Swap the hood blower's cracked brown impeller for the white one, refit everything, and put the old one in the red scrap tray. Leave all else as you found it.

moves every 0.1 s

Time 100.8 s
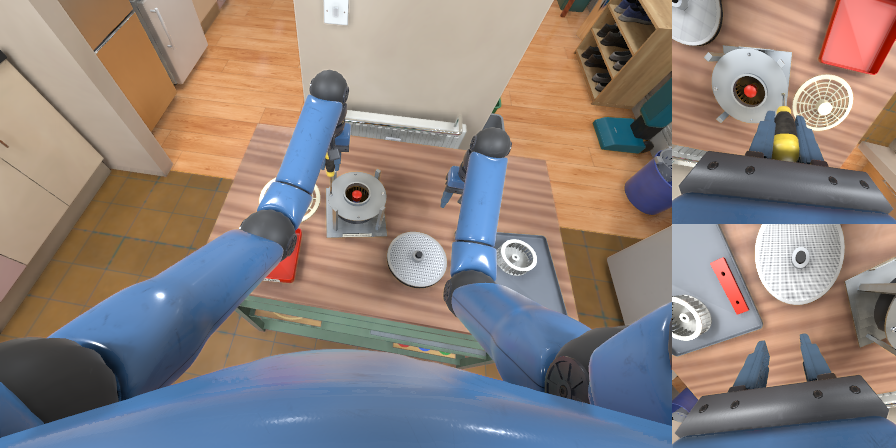C561 R583682360499600500403499523044e565644285 L497662378499600500401499516027e471623305 E499561

L500500500500549500500
L500500500500549500500
L500500500500550500500
L500501499500547500500
L500503499500535500500
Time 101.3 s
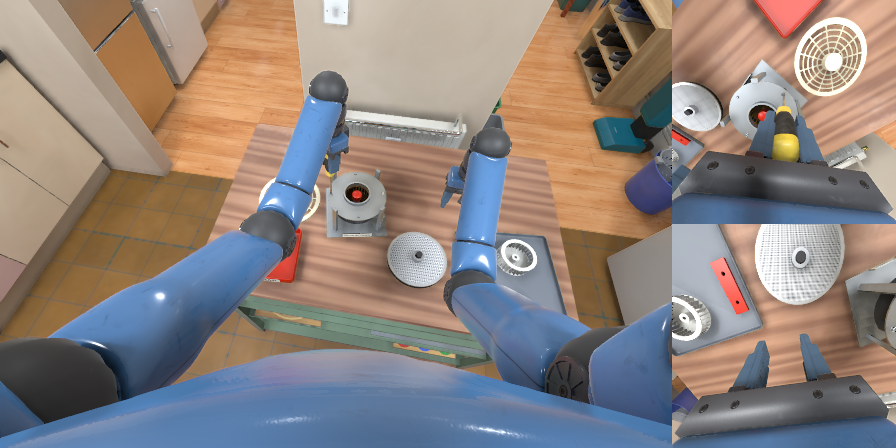C561 R583682360499600500403499523044e565644285 L497663378500600501454499589027e471623305 E499561

L500505500500517500500
L500504500500487500500
L500502499500459500500
L500502499500447500500
L500502500500444500500
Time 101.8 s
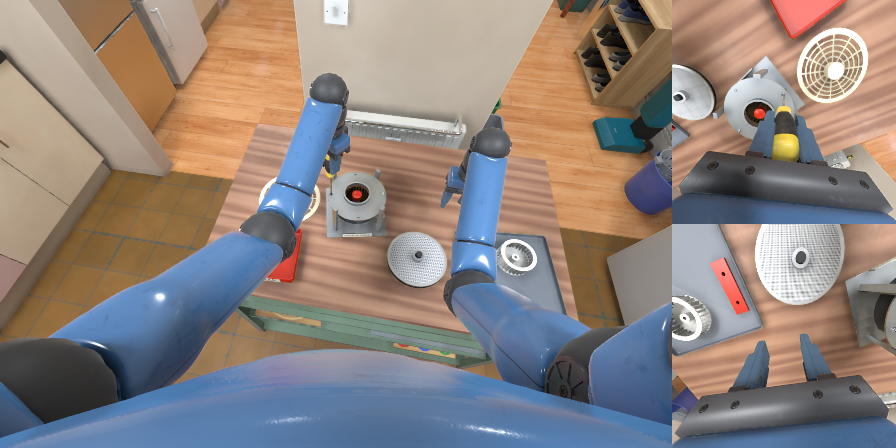C561 R583682360499600500403499523044e565644285 L497663378499600501427499568027e471623305 E499561

L500502500500444500500
L500502500500444500500
L499502500500444500500
L499502500500444500500
L500502500500444500500
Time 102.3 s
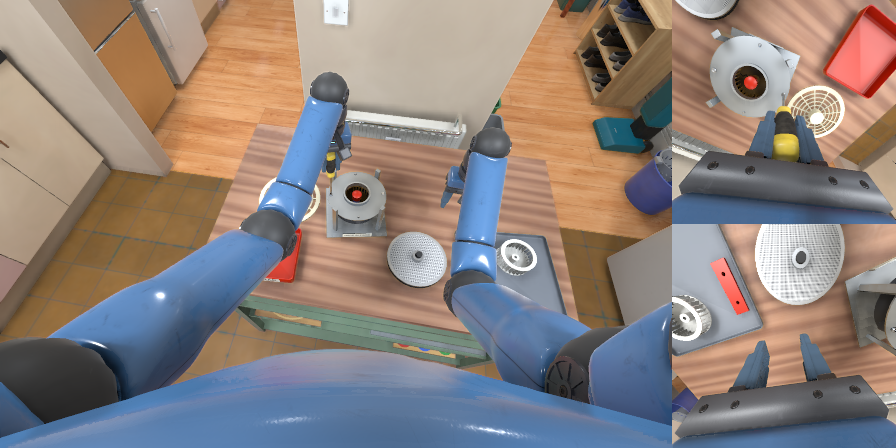C561 R583682360499600500403499523044e565644285 L497663378499600500405499470027e471623305 E499561

L500502500500444500500
L500502500500444500500
L500502500500444500500
L500501500500445500500
L500501500501448500500
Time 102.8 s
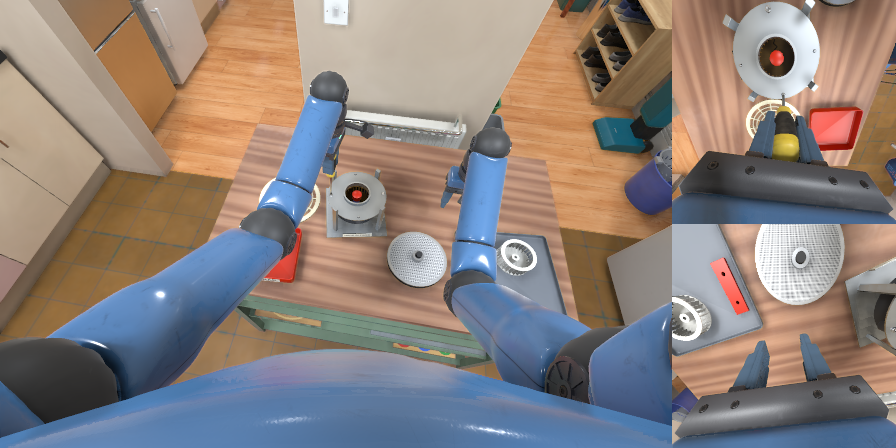C561 R583682360499600500403499523044e565644285 L497663378499600499468499405027e471622306 E499561

L500501500501467500500
L500501500500488500500
hold
hold
L500497500500503500500
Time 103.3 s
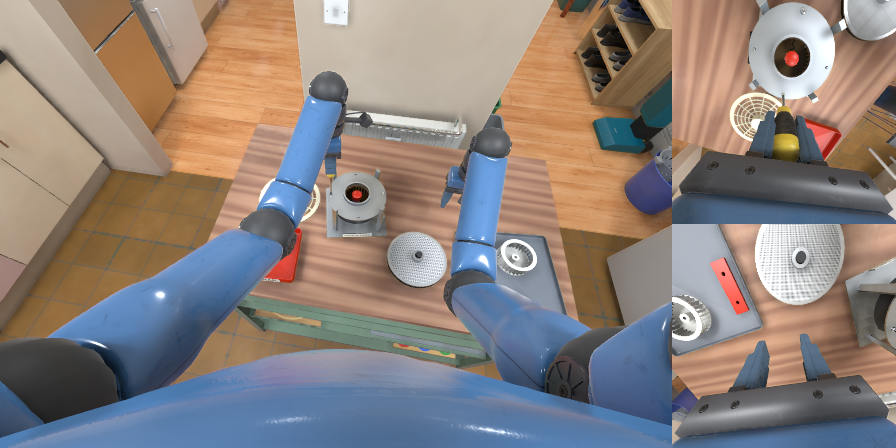C561 R583682360499600500403499523044e565644285 L497663378500600499507499400027e471622306 E499561

L500493500500508500500
L500494500500524500500
L500498499500541500500
L500499499500548500500
L500500499500549500500
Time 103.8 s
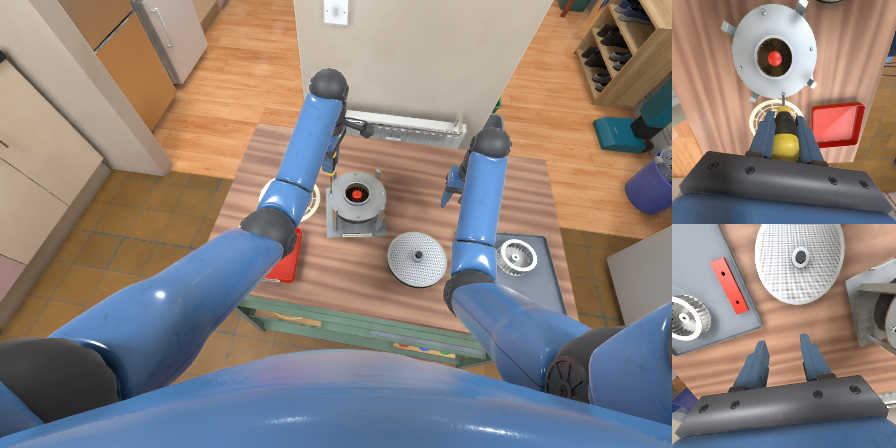C561 R583682360499600500403499523044e565644285 L497662378499600499462499407027e471622305 E499561

L500500500500550500500
L500500500500550500500
L500500500500549500500
L500500500500549500500
L499500500500550500500
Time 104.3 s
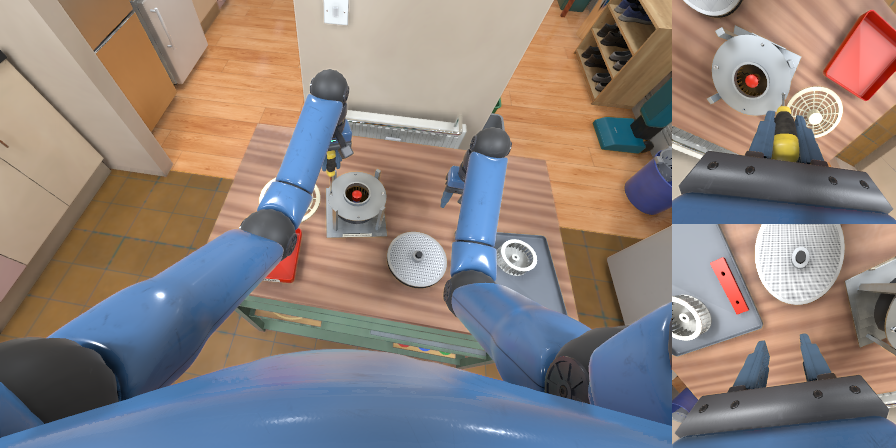C561 R583682360499600500403499523044e565644285 L497662378499600500403499477027e471622305 E499561

L499500500500550500500
L500500500500549500500
L500500499500549500500
L500500499500549500500
L500500500500550500500
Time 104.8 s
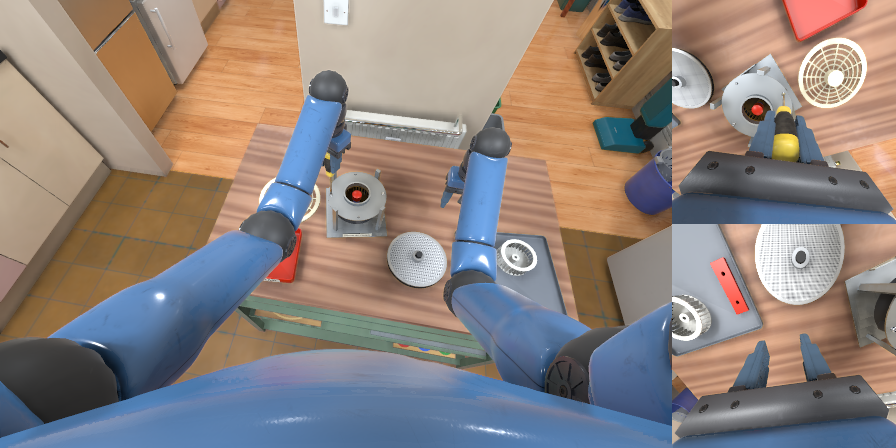C561 R583682360499600500403499523044e565644285 L497662378500600501431499572027e471623305 E499561

L500500500500550500500
L500500500500547500500
L500503499500535500500
L500505499500517500500
L500504500500487500500
